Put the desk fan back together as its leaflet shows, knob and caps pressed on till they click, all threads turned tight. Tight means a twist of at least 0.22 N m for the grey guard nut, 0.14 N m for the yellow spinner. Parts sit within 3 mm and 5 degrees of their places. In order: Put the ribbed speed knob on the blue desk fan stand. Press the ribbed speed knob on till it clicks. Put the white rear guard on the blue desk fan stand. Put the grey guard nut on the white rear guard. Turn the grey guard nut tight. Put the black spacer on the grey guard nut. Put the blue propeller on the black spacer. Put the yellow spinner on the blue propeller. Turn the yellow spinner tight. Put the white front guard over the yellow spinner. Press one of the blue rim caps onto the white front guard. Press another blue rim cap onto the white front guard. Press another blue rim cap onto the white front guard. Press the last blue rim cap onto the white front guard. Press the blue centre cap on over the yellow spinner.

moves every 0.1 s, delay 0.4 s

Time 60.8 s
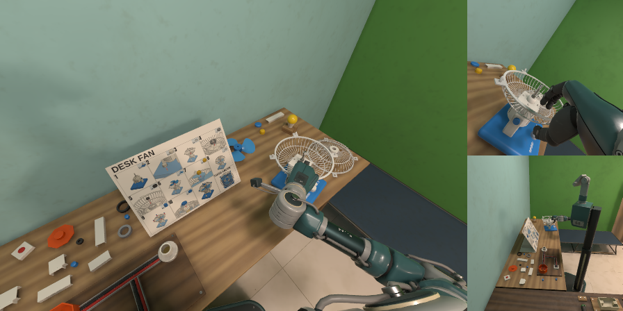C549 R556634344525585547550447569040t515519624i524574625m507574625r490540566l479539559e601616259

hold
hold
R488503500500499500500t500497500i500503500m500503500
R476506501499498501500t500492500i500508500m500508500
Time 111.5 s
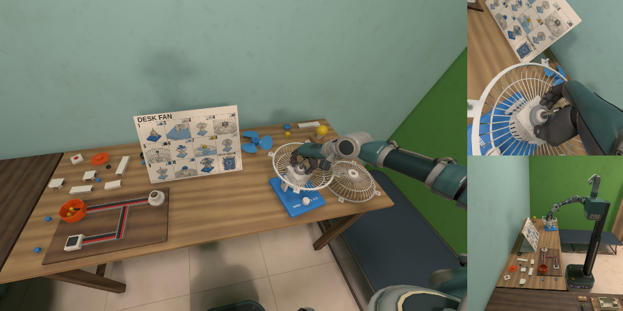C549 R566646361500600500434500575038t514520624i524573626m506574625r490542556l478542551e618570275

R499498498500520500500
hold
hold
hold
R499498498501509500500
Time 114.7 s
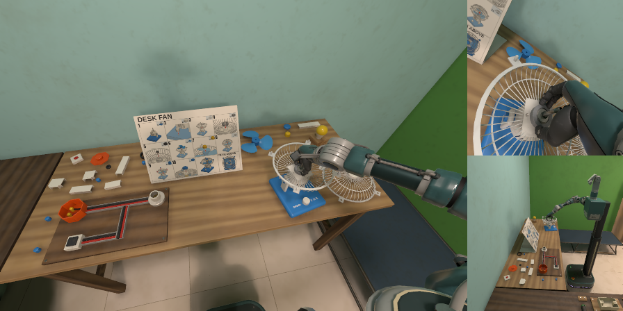C549 R566645361500600500497500600040t511520624i526574626m507577626r490543556l478542550e618572275

Rt502492500i499508499m500509499r500499502l501497503
Rt502494500i499507499m499507499r500498506l500499504
Ri499503499m499501499r500499504l501499503
R499498499t501497500i499501500m500499500r500499506l501500505
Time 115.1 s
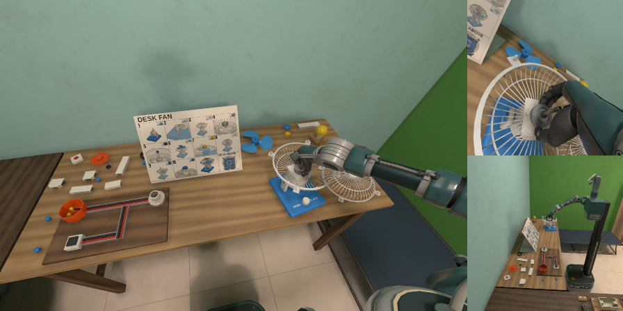C549 R566645361500600500498500600046t512517624i525577626m507580626r490543556l478542551e618572275

R499492499t501498500m500498500r500499505
R499486499r500499503l500500504
R499481499r500500502
R499479499
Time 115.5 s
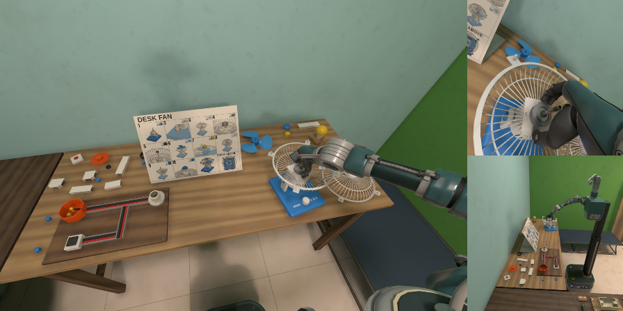C549 R566645361500600500498500600058t514511624i524583625m506585625r490541562l479539556e618572275

R499473499
R499468499
R499465499
R498467499
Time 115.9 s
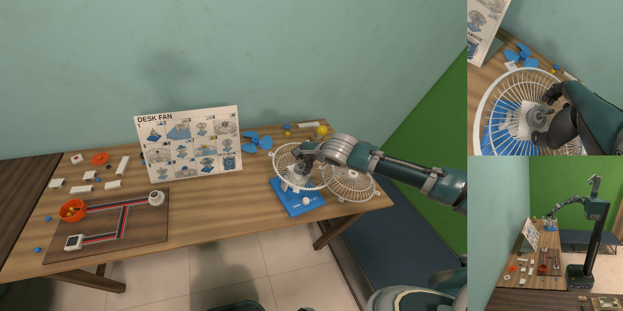C549 R566638361500600501498499600059t515510624i523584625m506584625r490540566l478539559e619570274

R499478499
R499491499
hold
hold
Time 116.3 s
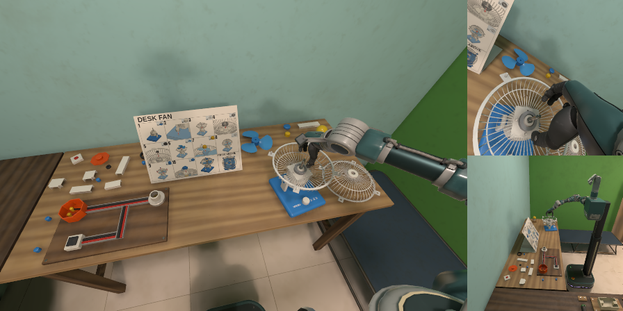C549 R566624361500600501498499600059t515510624i523584625m506584625r490540566l478539560e620566273

hold
hold
Rt500498501i499503501m500495499
Rt500491501i497511501m499479490
Rt500484500i494517499m499467472
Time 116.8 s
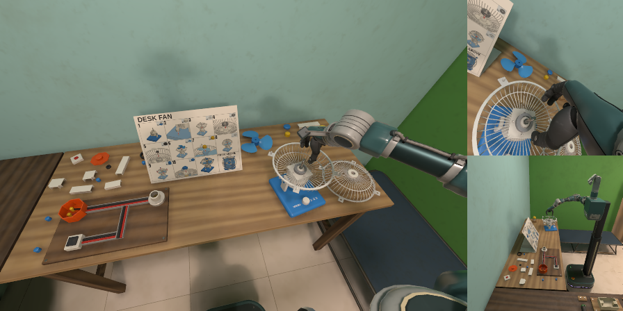C549 R566624361500600500498500600059t515510624i523584625m506584625r490540566l478539560e620566273

Rt501482499i494516498m500468458
Rt500487498i495511498m502484465
Rm501494480
Rm500499492
Rm500499496
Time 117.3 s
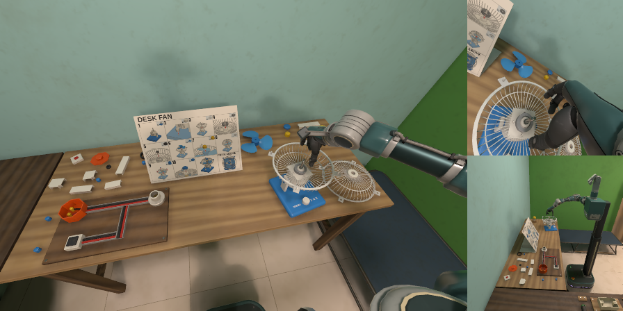C549 R566624361500600500498500600069t515491624i517604625m506546588r490540566l478539560e620566273

R498498499t500502501i500497501
R492490501501501500500t500508501i500492501
R485481503505501499500t500512501i500488501
R481479503514501497500t500513501i500491500
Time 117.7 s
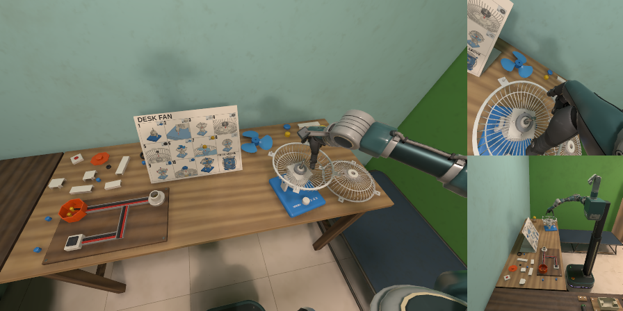C549 R566624361500600500498500600071t515488623i515604624m506544575r490540566l478539560e620566273

R480483501524501496500i500495498
R480487500530501497500i500493490
R477488501530501499500t500501497i500489483e499504500
R467487506524502502500t500505493i501490484
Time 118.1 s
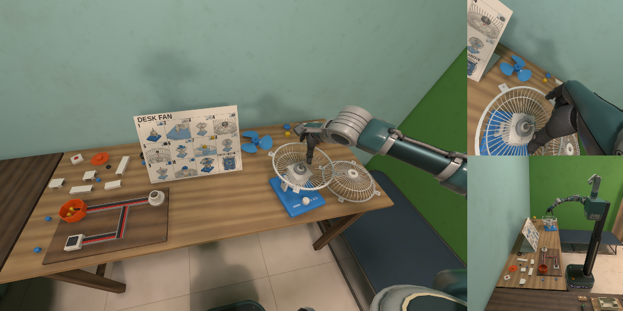C549 R561618363502600509499491600053t515499626i515591626m506543574r490540566l478539560e619566274

R458484512516502506500t500510485i501491491
R456487514508502508500t501510484i501497497
R462489513504502507500t501510489i501496500
R470492509501502504500t500503500i500498500
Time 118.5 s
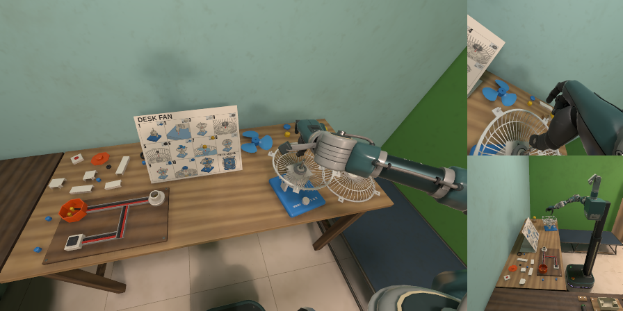C549 R552612366504589546501454589040t515506623i516578610m506543574r490540566l478539560e618569276

R479494506t499507501i501490497m500500498r500500498l501500498
R488497502t500501498i500499500m500500501r501500500l501500500
Rt501499497i500501501m500500501r500500501
Rt500498498m500500501r500500501
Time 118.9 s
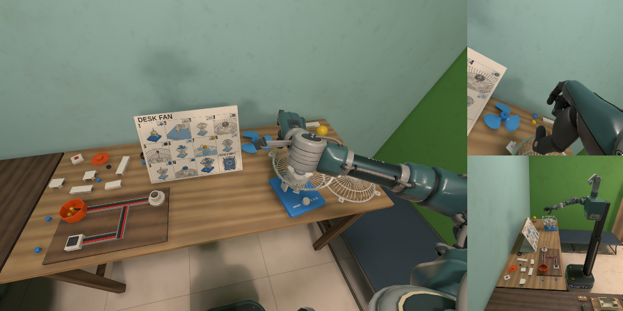C549 R537608371497585552508448585025t516518608i517573608m506543574r490540566l478539560e611578286

Rt500501499i500499500
R499499499t500508498i501492497m500500498r500500498l500500499
Rt501502500i499500500m500500499r499500500l500499500 B502502502
Rt501501500i500503501m500500501r500500501 B507508507
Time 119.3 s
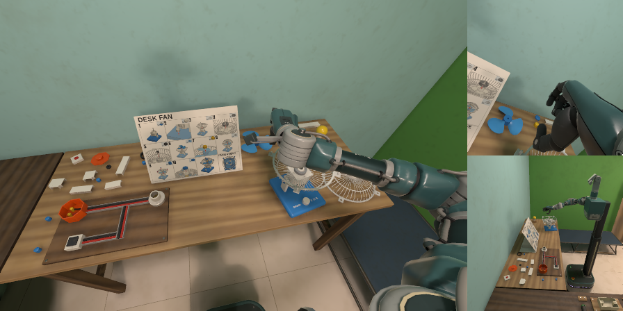C549 R534607372498585552508448585024t516519607i517571608m506543574r490540566l479539559e609580289

Rm500500501r500500501l500500501 B514516515
B521525524
B528534533
B534542539
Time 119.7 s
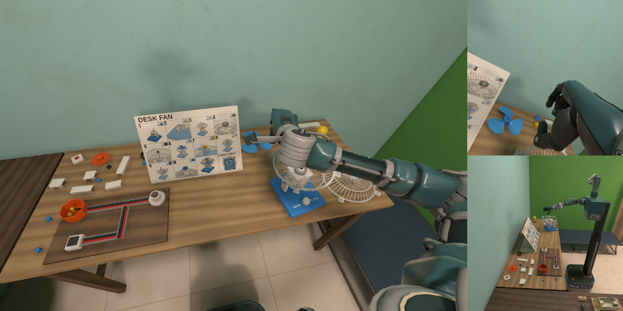C549 R533607373497585552509448585020t517523606i517570607m506543574r490540566l479539559e608580289

B538548544
B541552548
B543554551
B545556552
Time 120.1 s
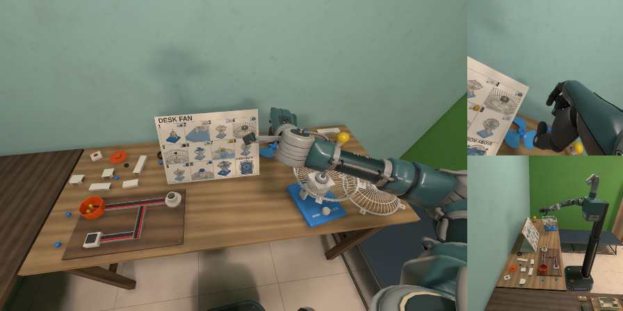C549 R533607373497585552508448585020t517523606i517571608m506543574r490540566l479539560e607580290

B544556552
B543554550
B540550548
B537545543
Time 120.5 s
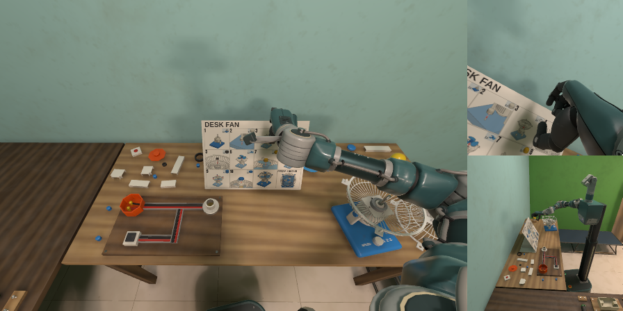C549 R534607373498585552508448585020t517523606i517571608m506543574r490540566l479539560e608580289

B532540537
B526532530
B520524523
B513515515
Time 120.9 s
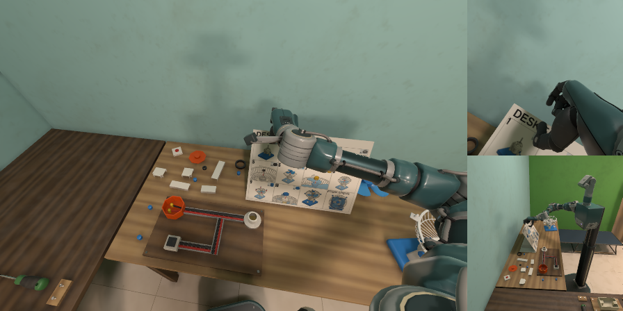C549 R534607372498585552508448585020t517523606i517571608m506543574r490540566l479539560e609579288

hold
hold
hold
hold
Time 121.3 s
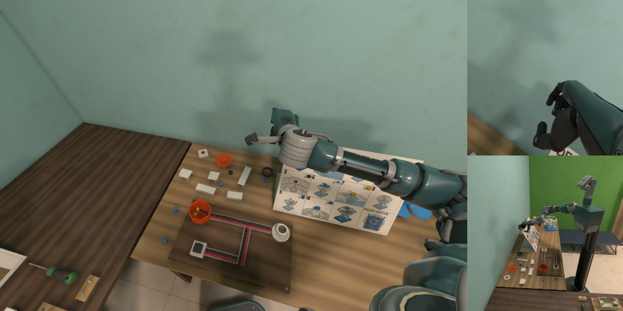C549 R535607372498585552508448585020t517523606i517571608m506543574r490540566l479539560e611579287

hold
hold
hold
hold
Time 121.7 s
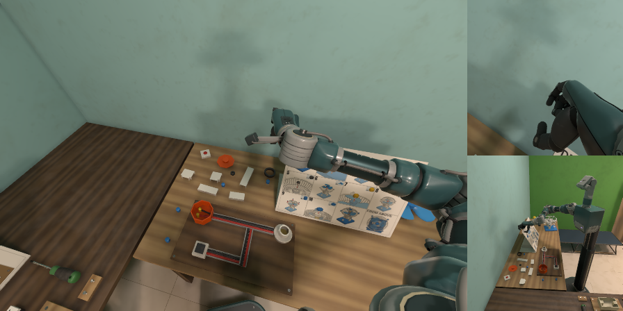C549 R534607373497585552509448585020t517523606i517571608m506543574r490540566l479539560e608579289

hold
R489507501
R479517504500501501500
R469530507500503503500
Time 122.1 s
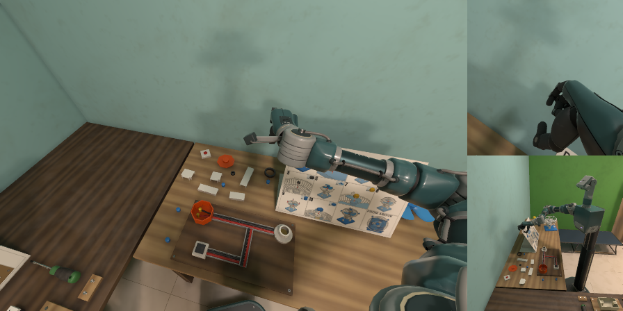C549 R534607373498585552508448585020t517523606i517571608m506543574r490540566l479539560e609580289

R466538508501505506500
R466546506501507509500e468534513
R470549505500508511500
R474551504500509511500
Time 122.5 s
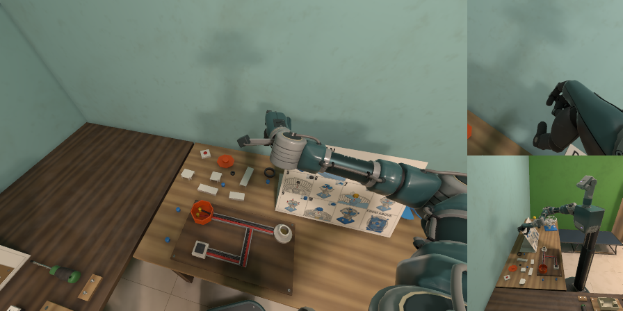C549 R527613375497585552511448585020t517523606i517571608m506543574r490540566l479539560e603586294

R477553504497509510500
R481552505488510506500e466524507
R484550507478511502500e464513515
R486546507472510498500
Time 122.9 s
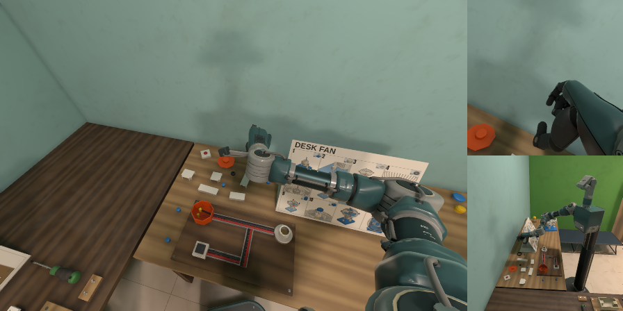C549 R515633377491584553527451583020t517523606i517571608m506543574r490540566l479539560e590600297

R488544506470508496500
R491540505473507495500
R493538503479506496500
R495532501488505497500
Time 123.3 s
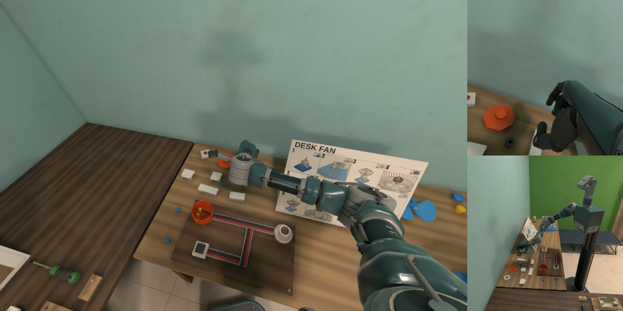C549 R508657379494596526542479588020t517523606i517571608m506543574r490540566l479539560e575608302

R496523500495503499500
R498512499
hold
hold
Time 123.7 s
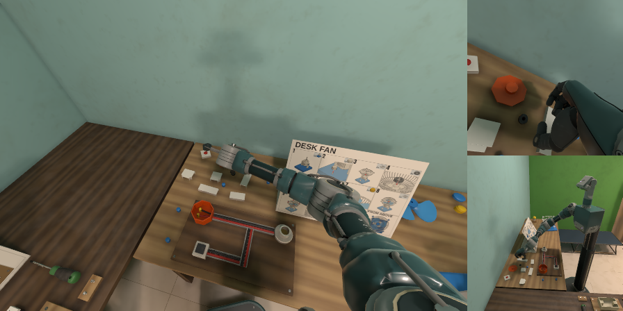C549 R505671380500600500549500587020t517523606i517571608m506543574r490540566l479539560e560610306

hold
hold
hold
R500499499
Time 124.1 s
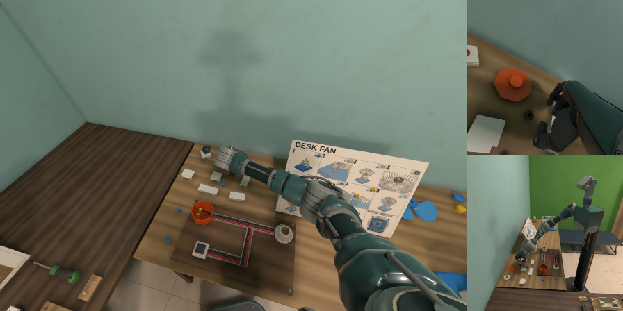C549 R505673380500600500549500587020t517523606i517571608m506543574r490540566l479539560e558611306

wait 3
R493510502e488499503
R488521504500500499500e479501503
R489525502
R495522500
R500517499
R500512498
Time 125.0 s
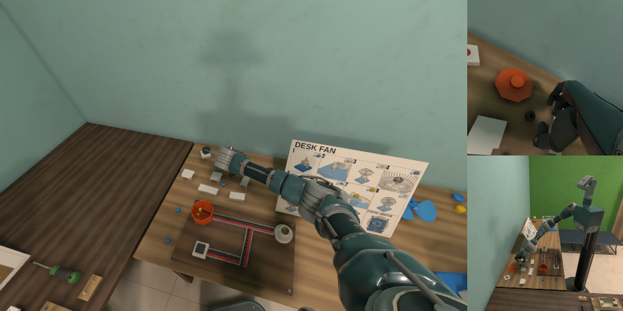C549 R503678381500600500549500587020t517523606i517571608m506543574r490540566l479539560e554611306

R500506498
R499504498i499501501
hold
Rt499499501
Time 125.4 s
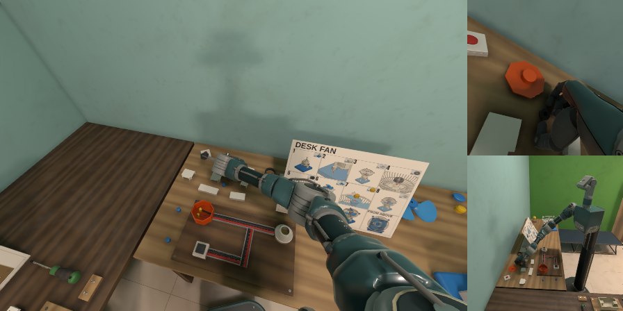C549 R502685382500600500549500587020t517523606i517571607m506543574r490540566l479539560e550613306

R500504498t500499501
R500503498t500502501i500499501
R499502498t500502500r500500499l500500499
R499501498t500505500i500496500m500500497r500500497l500500497
R499500498t501506499i501494499l501500497
R498499498t501506499m500500497r500500497
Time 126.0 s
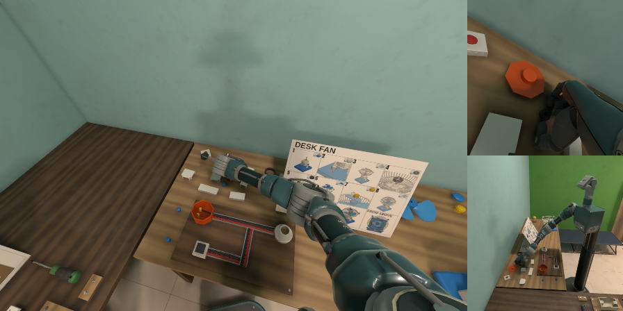C549 R502685382500600500549500587019t517523606i517570607m506543574r490540566l479539560e550613306

Rt501505499i501496499m500500497r500500497l501501497
R499498498i500497500m500500497
Rt500503500i500497500m500500497r500500497l500500498
Rt500504499i500496499m500500497r500500497l500500498
Ri501495499m500500497l500500498
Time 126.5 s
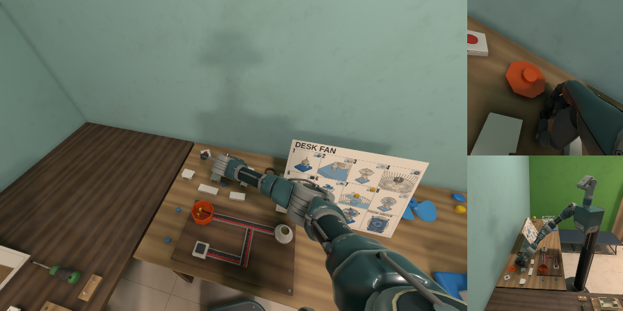C549 R502685382500600500549500587010t517529605i518565606m506543571r490540563l479539557e550613305

Rt501505499m500500497r500501497l500501498
Rm500500497
R499497499t501506498i501494498m500501498l500501499
R499494499t500506498r500501499l500501499
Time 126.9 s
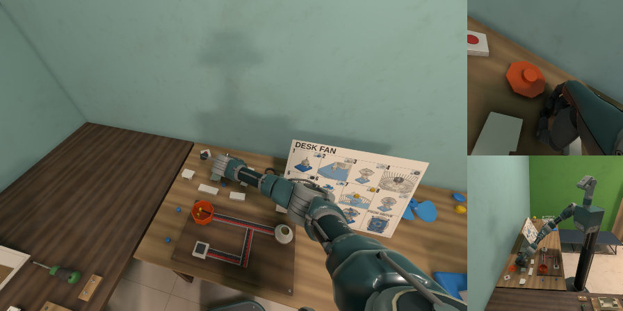C549 R502685381500600500549500587008t517531605i518564607m506544567r490540559l479540553e550613305

R501486499m500501499
R505476497501498500500
R507466496507494502500r499502499
R509460493517488503500e548493492
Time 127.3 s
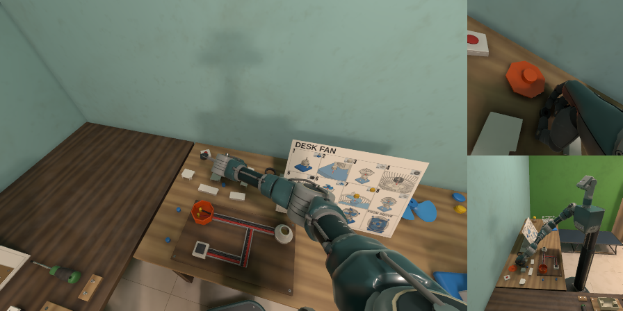C549 R502684381500600500549500587008t518531606i518563607m506544563r490541557l478541552e550612305

R509459491524483503500e554493487
R507461489528481503500e551493483
R505463489528480501500e545493482
R504462489527479498500e541489484
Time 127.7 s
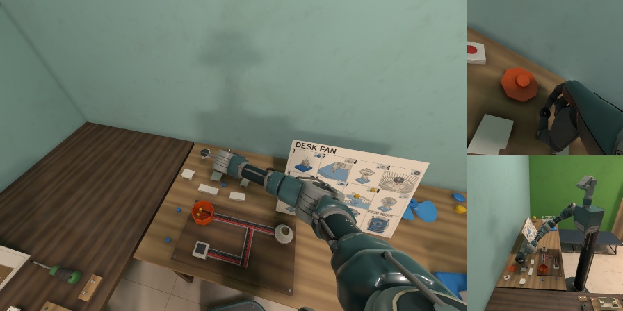C549 R504674381499600507544495590008t518531606i518563607m506545563r490543556l478542551e563611304

R503457489521476493500
R503450489513473488500
R503444489507471484500
R503441487504471482500e536448501
